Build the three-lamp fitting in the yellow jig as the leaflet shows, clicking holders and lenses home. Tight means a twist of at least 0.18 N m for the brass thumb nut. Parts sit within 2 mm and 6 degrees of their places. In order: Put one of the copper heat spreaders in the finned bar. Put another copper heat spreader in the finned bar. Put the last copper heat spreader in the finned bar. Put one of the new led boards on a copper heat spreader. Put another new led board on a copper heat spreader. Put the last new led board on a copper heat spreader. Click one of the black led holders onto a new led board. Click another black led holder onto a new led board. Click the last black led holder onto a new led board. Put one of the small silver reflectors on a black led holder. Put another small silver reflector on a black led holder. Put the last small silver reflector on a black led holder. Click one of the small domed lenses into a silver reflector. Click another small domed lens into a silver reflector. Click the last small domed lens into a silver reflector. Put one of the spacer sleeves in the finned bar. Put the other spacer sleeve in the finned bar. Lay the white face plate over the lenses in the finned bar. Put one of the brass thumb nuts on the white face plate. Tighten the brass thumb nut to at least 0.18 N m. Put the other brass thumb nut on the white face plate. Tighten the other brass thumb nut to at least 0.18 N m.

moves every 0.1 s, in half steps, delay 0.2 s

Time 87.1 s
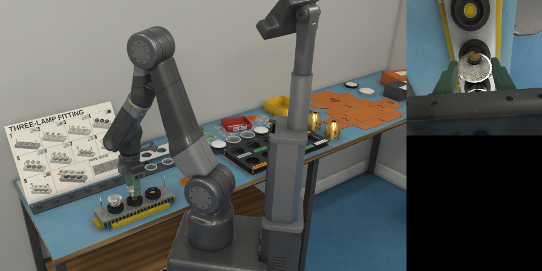C527 R438725574500600500556500417050e464584541

R502502500
hold
hold
hold
hold
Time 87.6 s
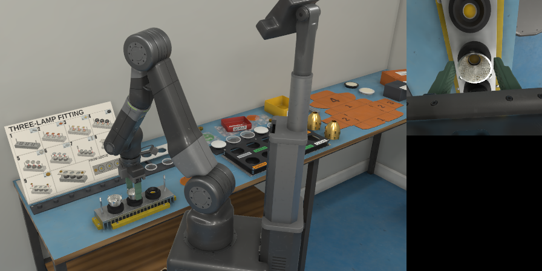C527 R439727574500600500556500417059e463585542

hold
R498474498
R489448496500500500507
R454446486500502500500
R417458476500504500500
R391472472500506500500
R384484469500510500500
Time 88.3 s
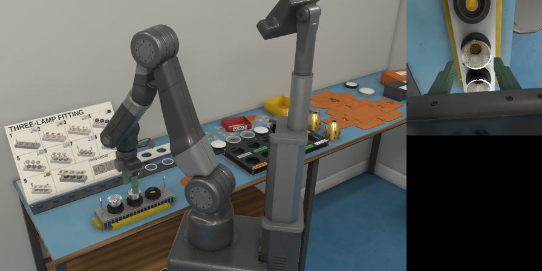C527 R432717572500600500555500417065e468582536

R381494466500512500500
R381500464500512502500
R383506463498512502500
R386510460498512502500
R386514460500512502500
